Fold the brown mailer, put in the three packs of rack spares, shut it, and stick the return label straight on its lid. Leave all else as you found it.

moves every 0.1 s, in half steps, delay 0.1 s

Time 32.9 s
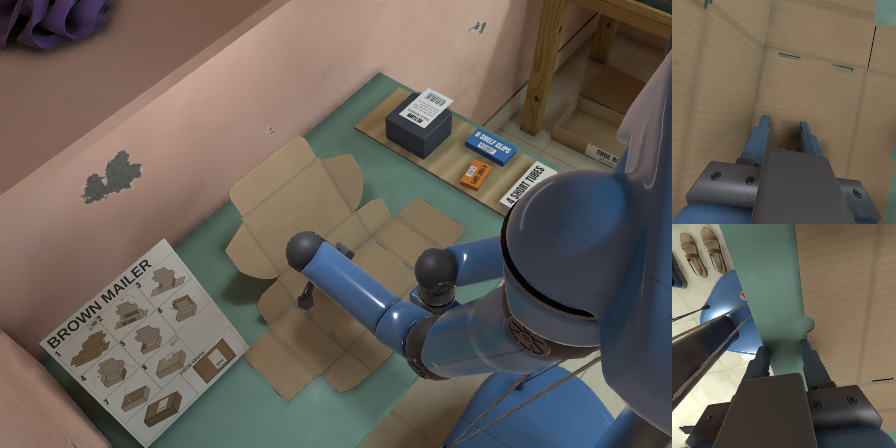C555 R513800391502600498430503571045e589736410 L472798425529591529570500429040e508729352

R486472512
R484470514
R480468517
R477468522
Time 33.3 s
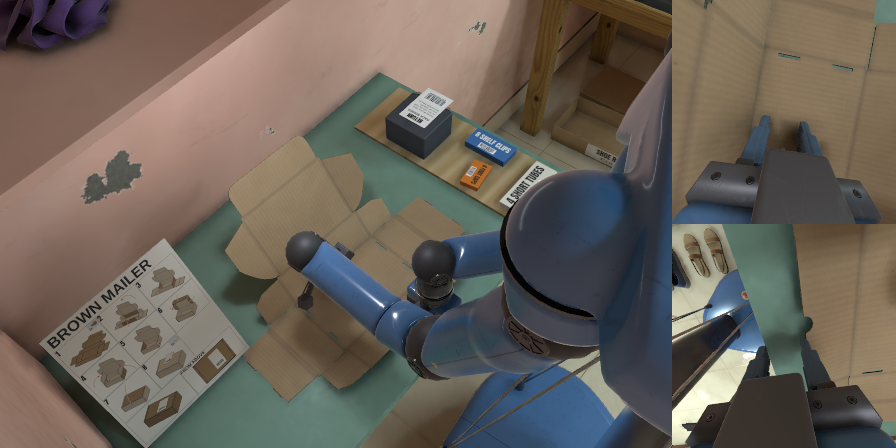C555 R512794392503600497430504571045e588736410 L472798425529591529570500429040e508729352

R477470522
R486472516507500507500
R498480512516500516500
R501510524526502525500
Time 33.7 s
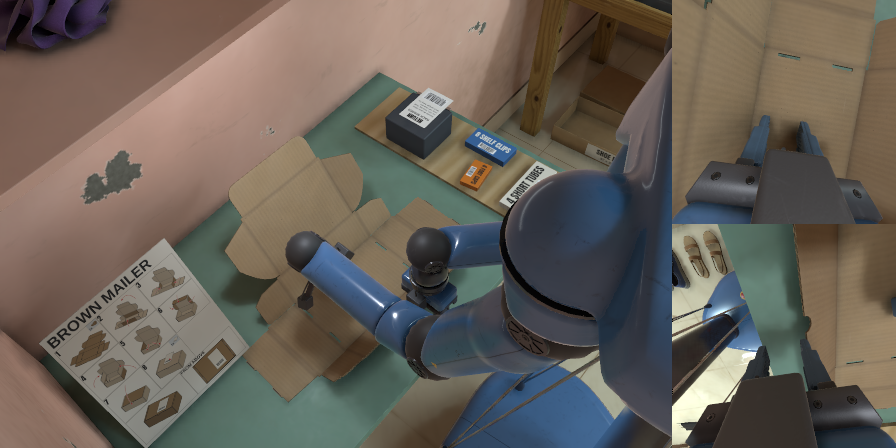C555 R510788394501600499430501571046e587736410 L472798425529591529570500429040e508729352

R499540538533502532500
R494544545533500534500
R486534544531498532500
R479520537521498521500
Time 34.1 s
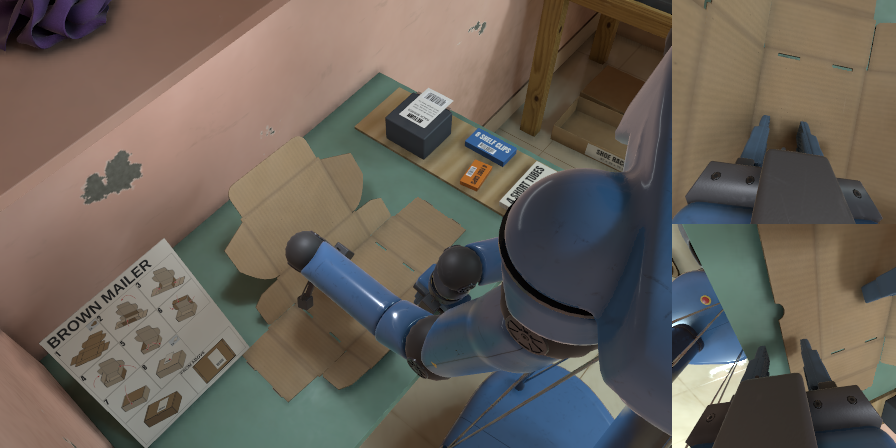C555 R511793401479595521434470569046e599736412 L472798425529591529570500429040e508729352

R478506527512500510500
R480490519507500507500
R482476515507500505500
R480466517507500505500
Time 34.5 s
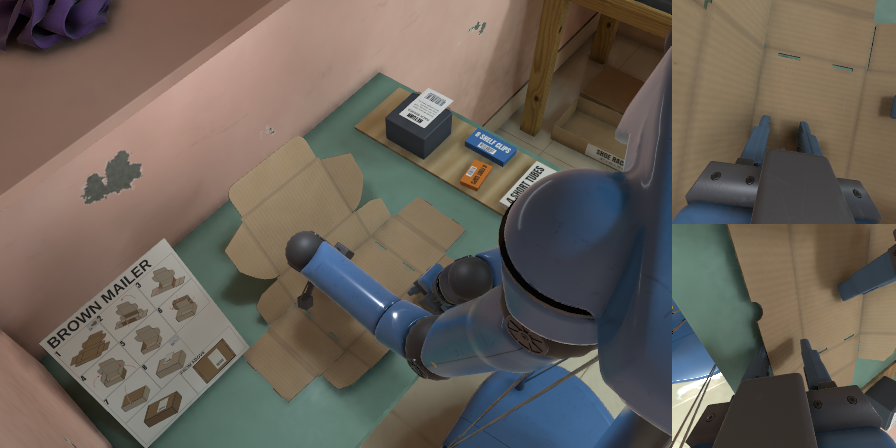C555 R508795407469589532437455564046e601736413 L472798425529591529570500429040e508729351

R475464522505500505500
R468466531
R463472536
R459480536498500498500
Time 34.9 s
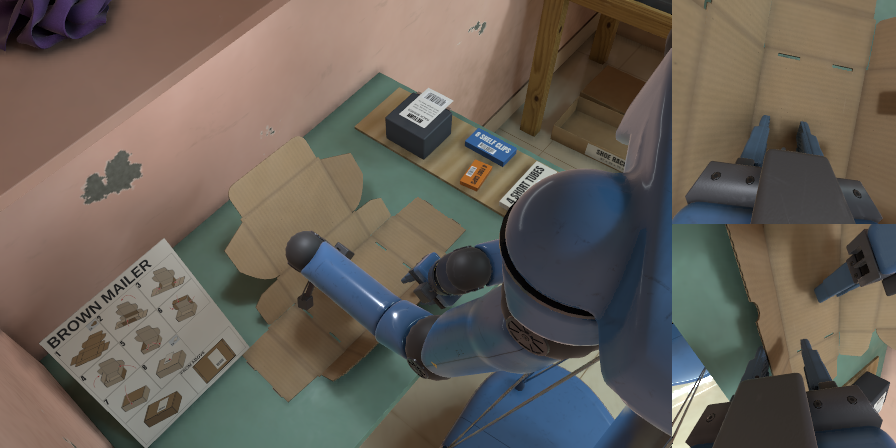C555 R505788410465587535439450562047e600736413 L472798425529591529570500429040e508729352

R461490536495500497500
R461498538
R461504538500500498500
R461510536
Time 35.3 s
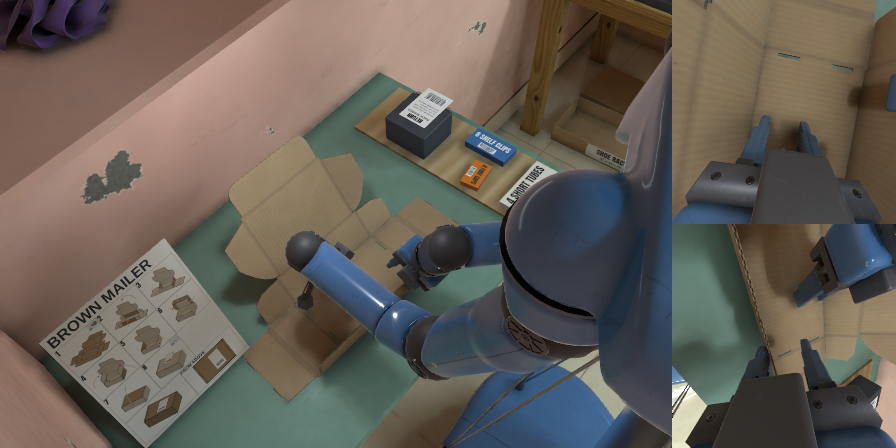C555 R497783418466588533438453563046e595736411 L472798425529591529570500429040e508729351

R464516533
R468522529
R471524526
R475524522
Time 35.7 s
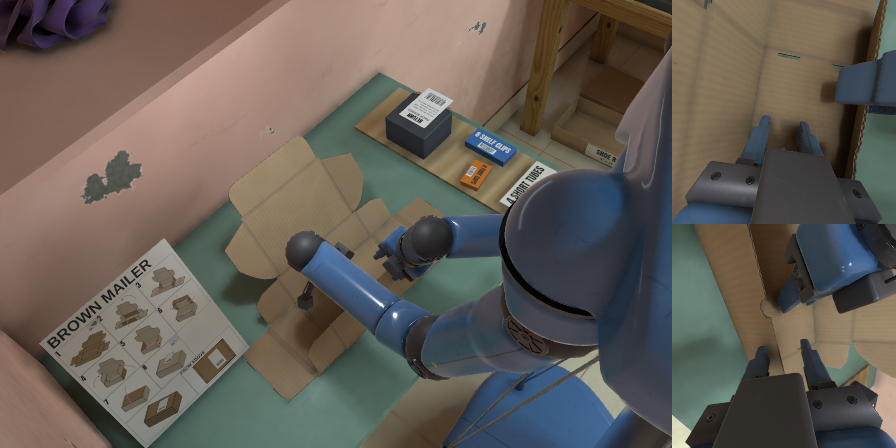C555 R491785423467588533438453563046e589736411 L472798425529591529570500429040e508729351

R480522517
R484516514
R486514512
hold
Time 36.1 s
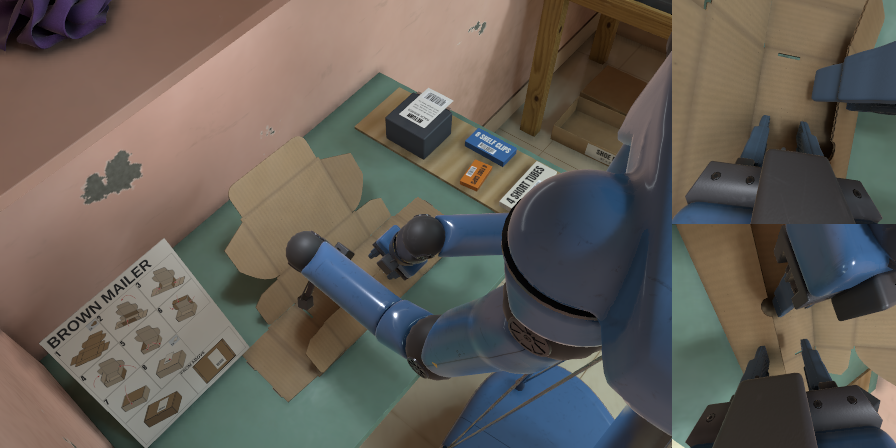C555 R489788426468589533438454563047e586736411 L472798425529591529570501429040e508729352

hold
hold
hold
hold
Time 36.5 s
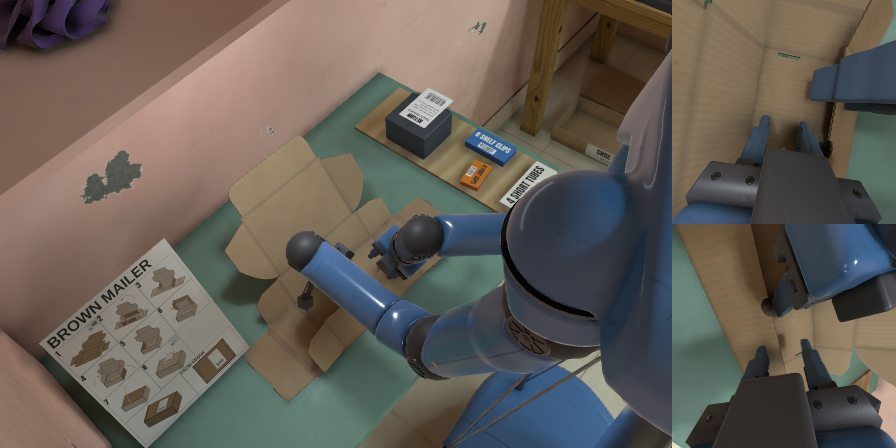C555 R488789426468589533437454563047e586736411 L472798425529591529570500429040e508729352

hold
hold
hold
hold
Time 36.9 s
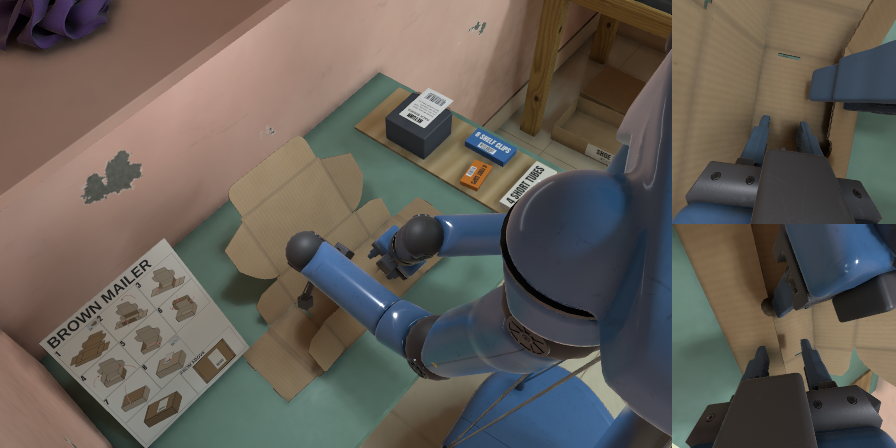C555 R488789426468589533438454563047e586736411 L472798425529591529570500429040e508729352

hold
hold
hold
R500492498
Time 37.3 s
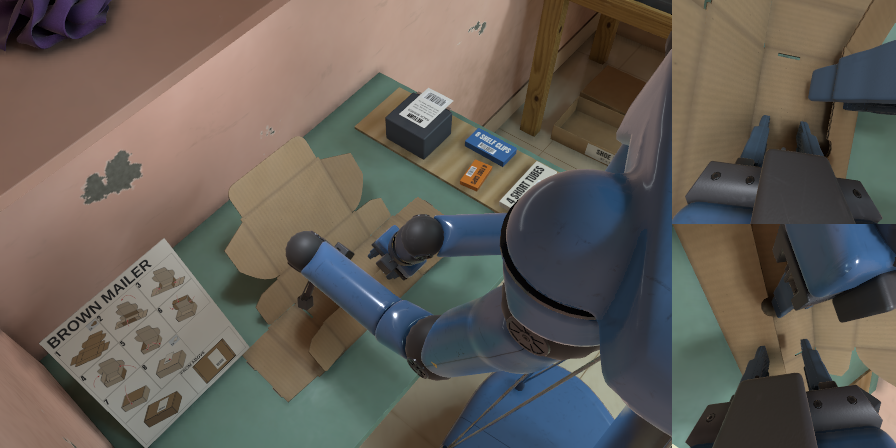C555 R488789426468589533438454563047e586736411 L472798425529591529570500429040e508729352

R514478484
R526476472
R537484462496500499500
R547508451476498487500
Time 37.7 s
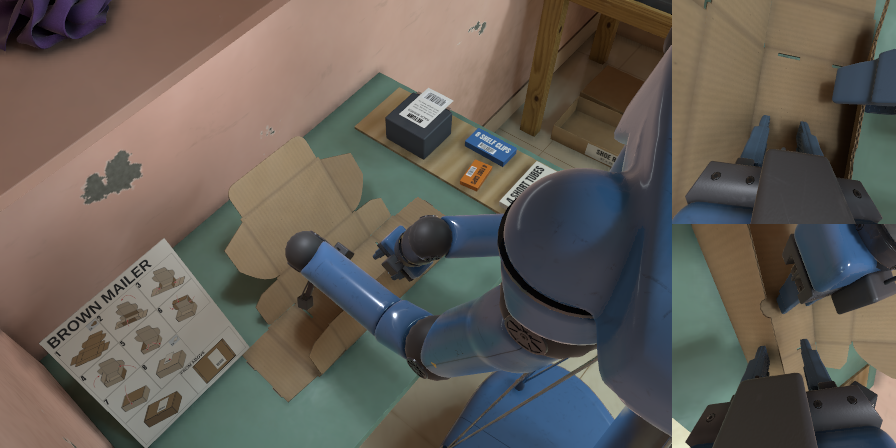C555 R492785423467588534438453563046e590736411 L472798425529591529570500429040e508729351

R553530444463494481474
R537534460482492503500
R518526481508494529460 L500528498
R505514493512496527460 L500510498
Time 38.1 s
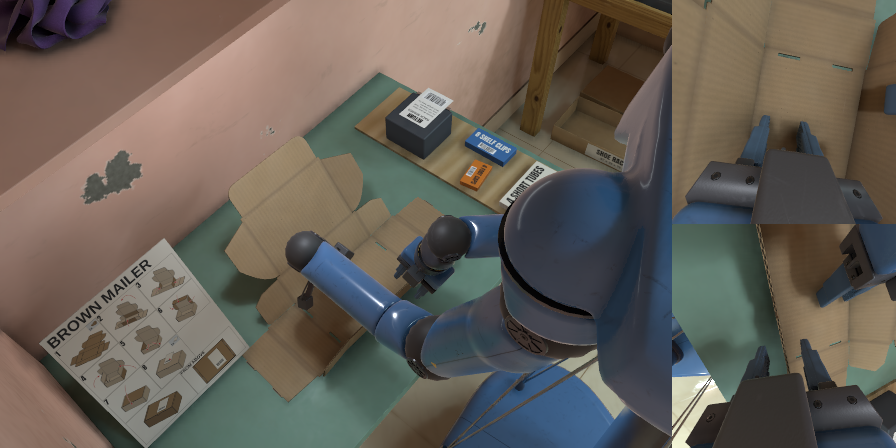C555 R502788412469593518434465567046e599736412 L472798425529591529570500429040e508729351

R500504500503498510468 L502490498
R509500507500494500500 L513484494497496505500
R526500510500490500500 L529488488493490507500
R545500518500484500500 L551496478487484510500
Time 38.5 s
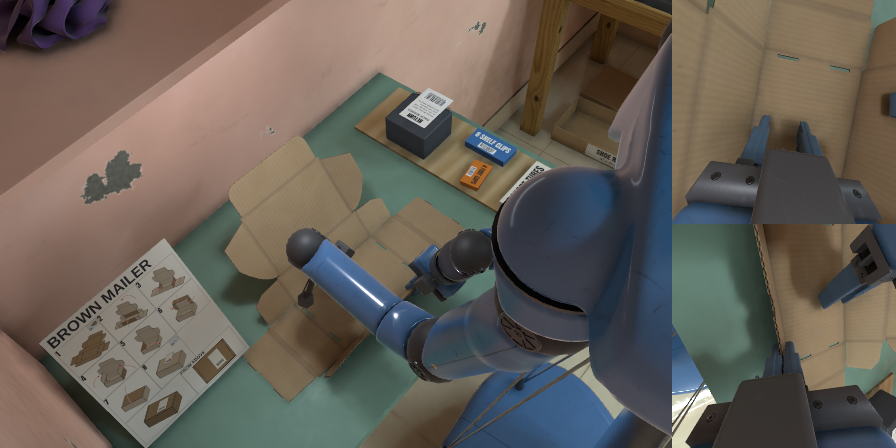C555 R504790412458588522436455562006e607736414 L472796424528592528571500430040e510730350

R554500523500480500500 L563500475486480514500
R546500522500482500500 L558502480488482512500
R531500518500488500524 L542502486491486507500
R514502510 L519504491494494503500
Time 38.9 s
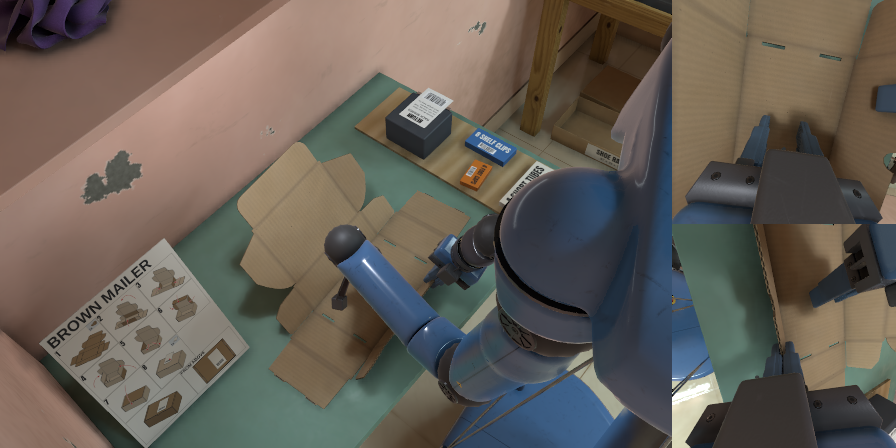C555 R514790416456588516429455553006e619734414 L484796420516596522580500440040e521734342

R502502502
R498502498500500500500
R500502500 L500500500500500500500
hold
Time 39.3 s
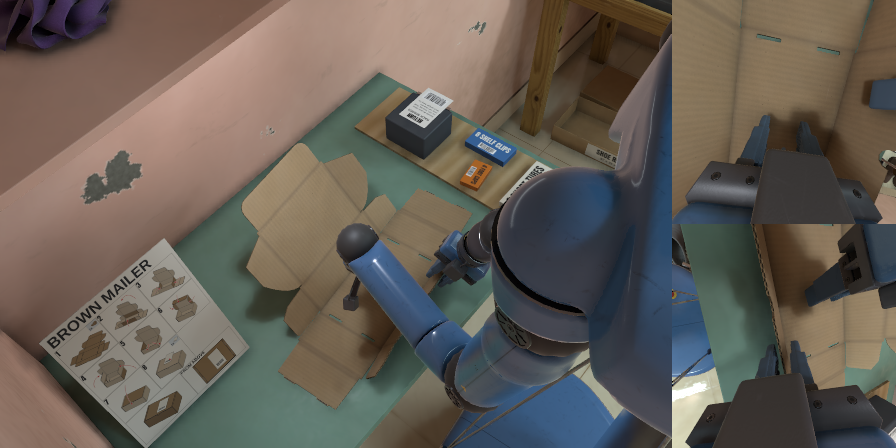C555 R515790417455588515427455551027e621733413 L487796419514597520582500442040e523735340

R506494499
R515466490
R524442482
R518456485
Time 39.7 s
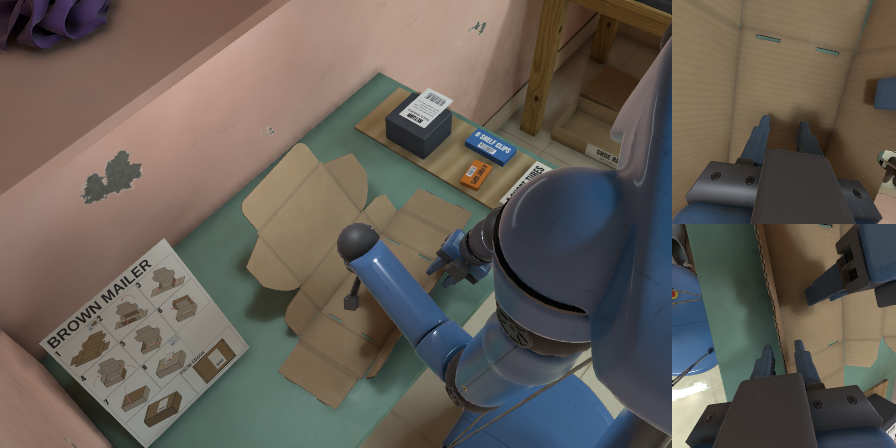C555 R517787416455588515427455551030e623733414 L487796419514597520582500442040e523735340

R507486495
hold
hold
hold
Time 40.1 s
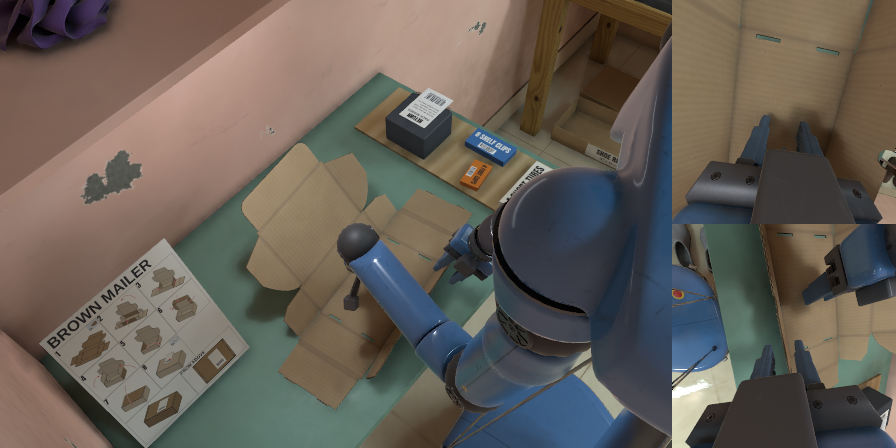C555 R520781415455588515427455551030e625732415 L487796419514597520582500442040e523735340

hold
R500502500 L502502500
Re500488500 Le498486502
Re500476500 L500502500e498474502
Re500468500 Le497468505
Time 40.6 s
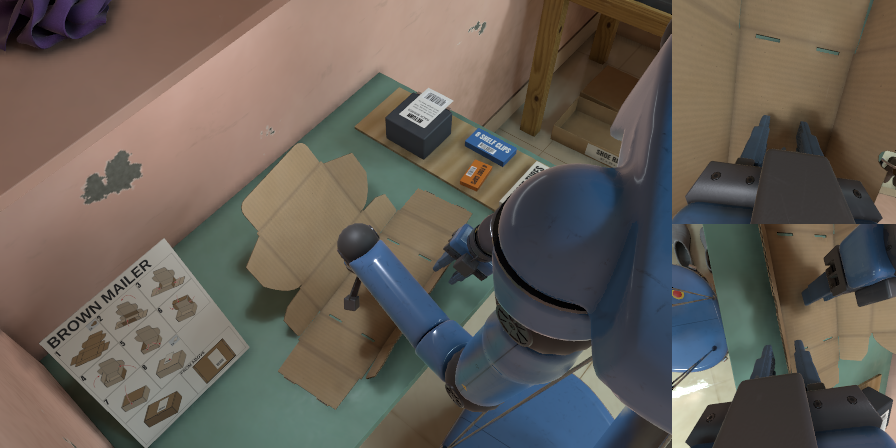C555 R519781415455588515427455551030e625731415 L487796419514597520582500442040e523734340

Re500466500 Le497466505
Re498464500 L500500500e497464505
Re498466500 Le497464505
Re498468500 Le497466505
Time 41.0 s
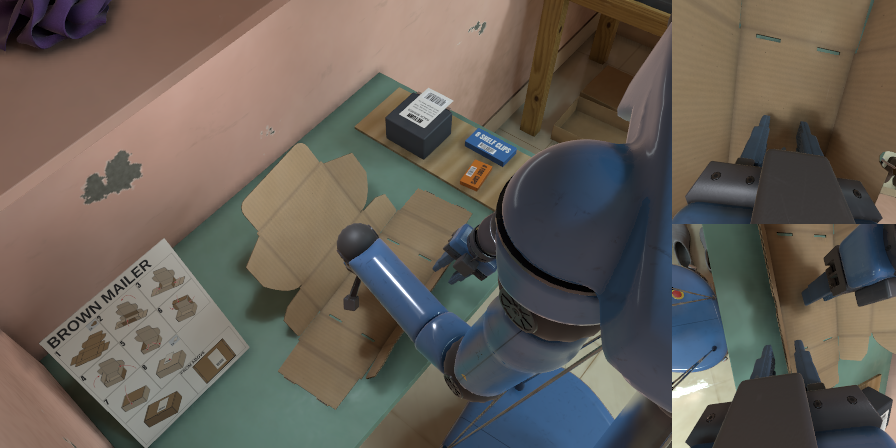C555 R519781415455588515427455551030e625724415 L487797419514597520582500442040e522726341

R500498500e498474500 L500498500e497470505
Re498480500 Le497478505
hold
hold
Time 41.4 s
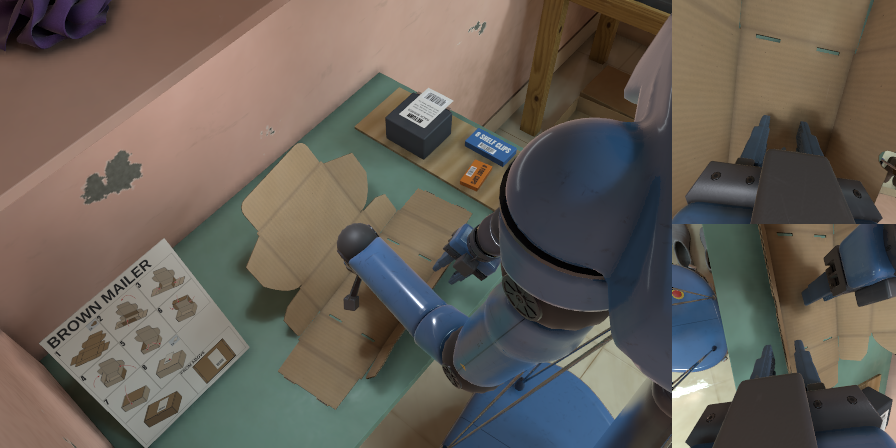C555 R519781415455588515427455551030e624718415 L487796419514597520582500442040e522720342

hold
hold
R523504509477524493470 L500500498
R547510518451548485500 L500502498
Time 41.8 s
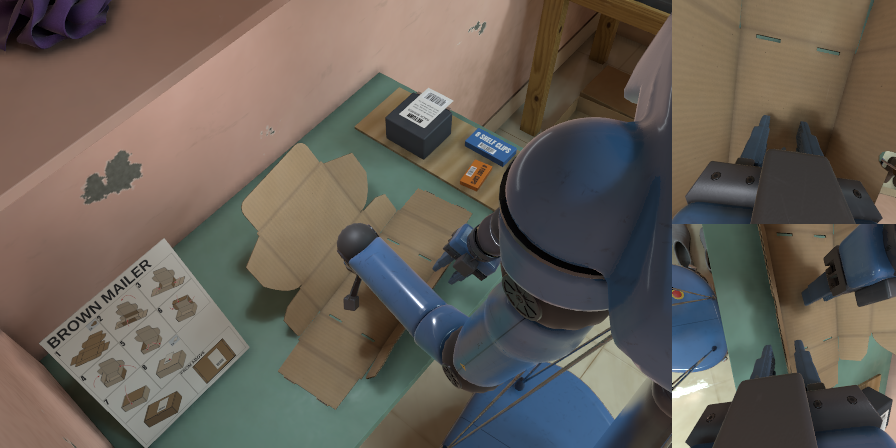C555 R520781415456589513428456554030e624718415 L487796419514597520582500442040e522719342

R555510520443556482500 L502508498
R553508519441558482500 L502516500
R550508521441558482500 L500520500
R546512524441556482500 L498522500
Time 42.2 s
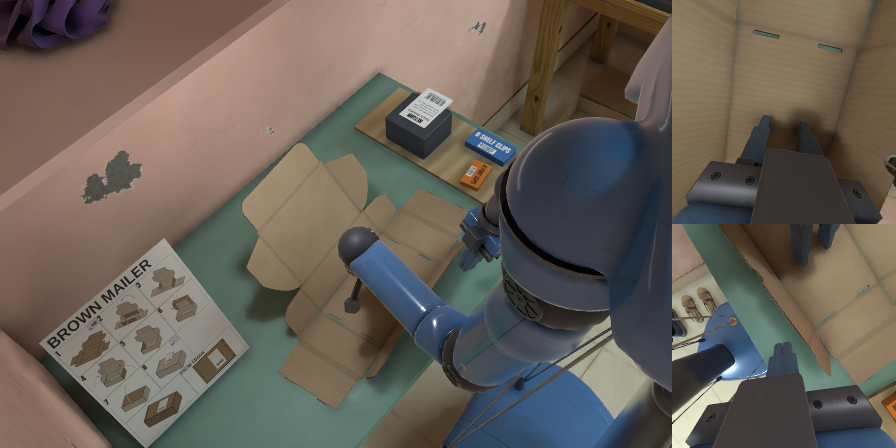C555 R532784419469594488458497591000e626717405 L487799418514597520582500442040e521719342

R538518527441556482500 L500524498
R525522535443558482500
R512528539443558482500
R502530540441556482500
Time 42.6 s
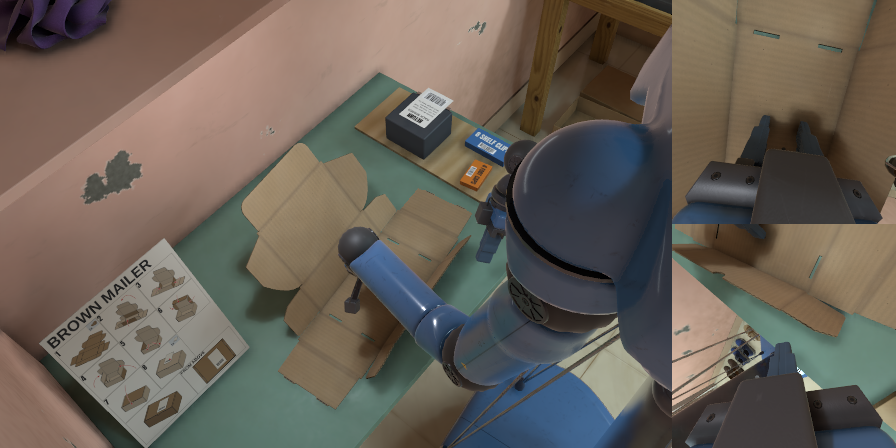C555 R540787424470588463496537593000e616718396 L487799418514597520582500442040e521719343

R496530541443556480500
R488526542447550481500
R458506546468530490500
R426486549
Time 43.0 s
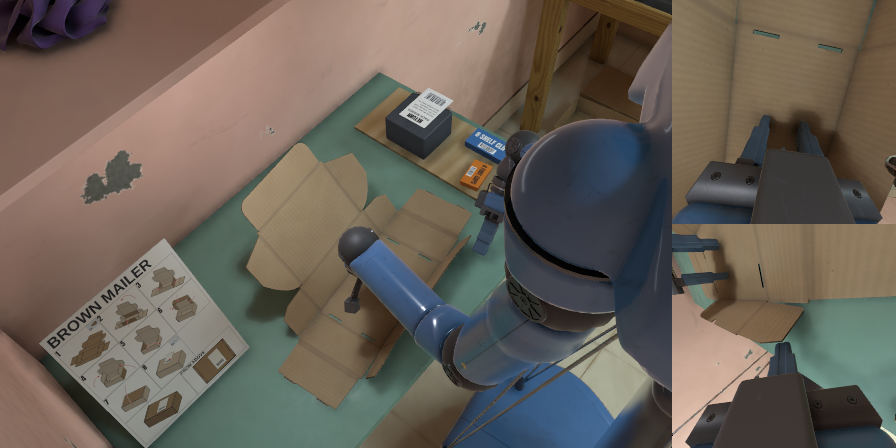C555 R539793432460571442536570561000e602721404 L487799418514597520582500442040e521719343

R413484529
R412494507502500498500
R402504492
R396512483500500500500
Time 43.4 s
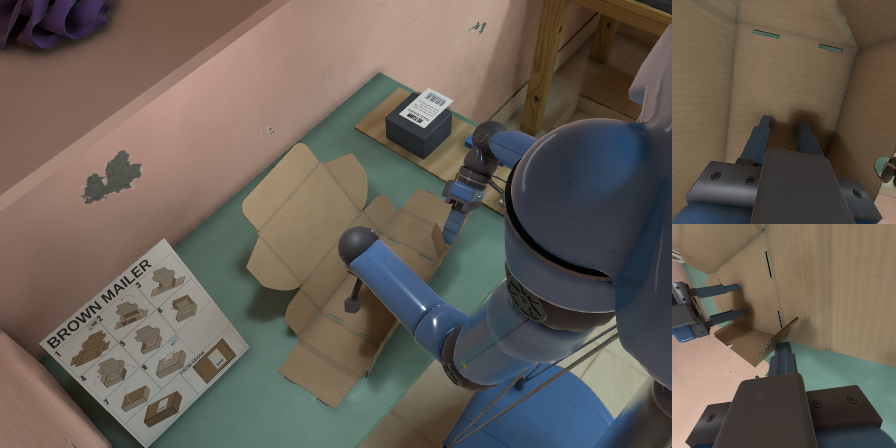C555 R520791438459570441540572557000e594722416 L487799418514597520582500442040e521719343

R422514461
R457514438
R490514429
R509512436
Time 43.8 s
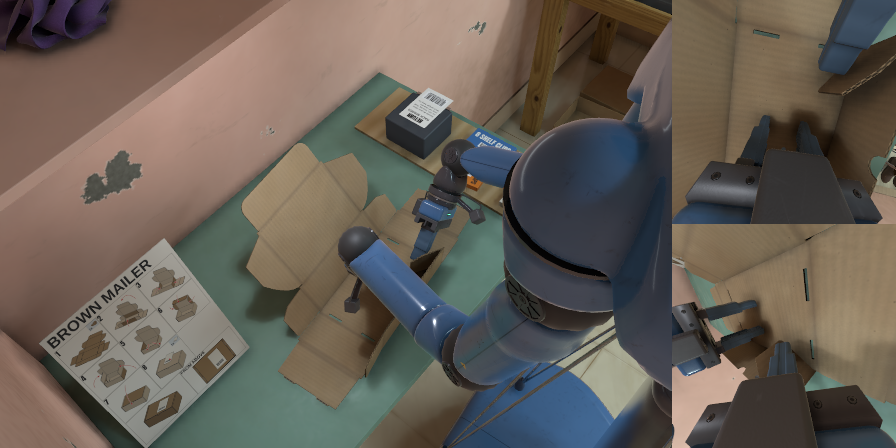C555 R506794428459570441540572557000e588721419 L487799418514597520582500442040e521719343

R510508460
R505506489
R494500531
R488492572
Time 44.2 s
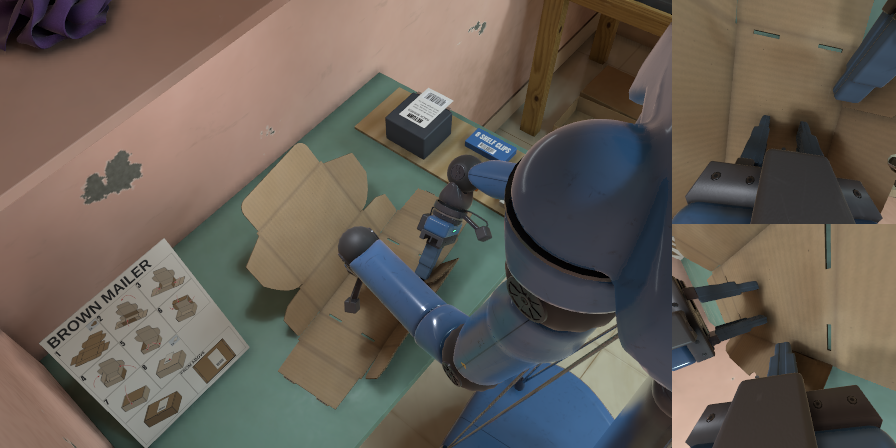C555 R508794421458569441540572557000e593722415 L487799418514597520582500442040e521719343

R519484592
R554482591
R540484579502506498500
R505484574503510495500
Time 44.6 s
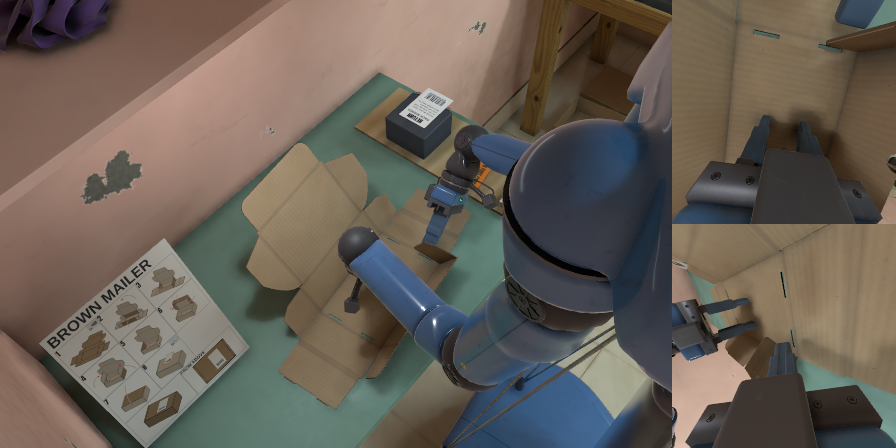C555 R515791440458569442540572556000e590721420 L487799418514597520582500442040e521719343

R484482583503514495500
R476482598505518493500
R466486600505520493500
R453492596505520495500
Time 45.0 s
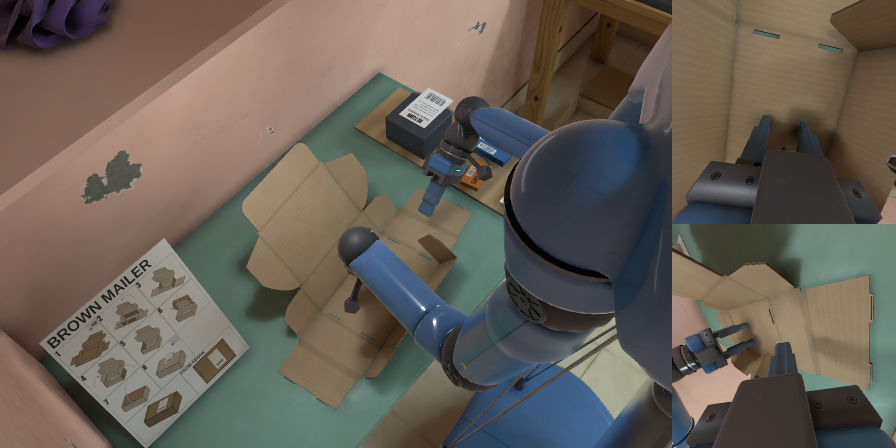C555 R512787459454573449549569553000e585720427 L487799418514597520582500442040e521719343

R438500588505520495500
R424508576505518493500
R415518553505518493500
R417524528505518495500
